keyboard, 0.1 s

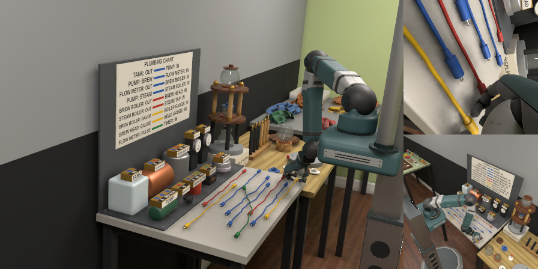R 476 776 2044, 39 84 38, -81 12 58, 13, tips 17 27 106, 18 66 107, 6 43 74. Base. Camera 777, 2 27 96, 100 -6 0

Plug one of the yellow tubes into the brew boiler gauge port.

-
